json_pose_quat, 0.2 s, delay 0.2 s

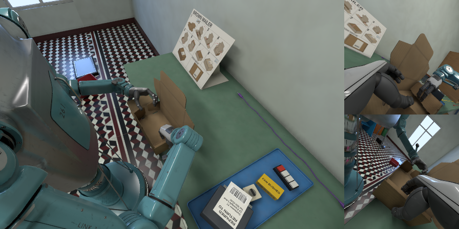R 398 -108 832, -1 6 -100, -9 99 6, 41, tips 15 23 124, 21 78 125, 4 79 125. L 389 92 875, -9 -99 -14, -98 11 -15, 51, tips 15 -14 125, 21 -79 125, 4 -80 126. Base. Camera 279 -422 1467, 26 55 -79, 89 -45 -2
{"right": {"position": [0.398, -0.108, 0.832], "rotation": [0.003, 0.043, -0.999, -0.031], "gripper": 0.041, "thumb": [0.015, 0.023, 0.124], "index": [0.021, 0.078, 0.125], "middle": [0.004, 0.079, 0.125]}, "left": {"position": [0.389, 0.092, 0.875], "rotation": [0.450, 0.467, -0.592, 0.478], "gripper": 0.051, "thumb": [0.015, -0.014, 0.125], "index": [0.021, -0.079, 0.125], "middle": [0.004, -0.080, 0.126]}, "base": [0.000, 0.000, 0.000]}

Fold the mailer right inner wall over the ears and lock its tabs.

{"right": {"position": [0.399, -0.113, 0.825], "rotation": [0.003, 0.043, -0.999, -0.025], "gripper": 0.031, "thumb": [0.015, 0.028, 0.123], "index": [0.021, 0.072, 0.124], "middle": [0.004, 0.075, 0.125]}, "left": {"position": [0.389, 0.093, 0.863], "rotation": [0.451, 0.472, -0.592, 0.473], "thumb": [-0.001, -0.012, 0.123], "index": [0.022, -0.080, 0.125], "middle": [0.001, -0.079, 0.126]}}
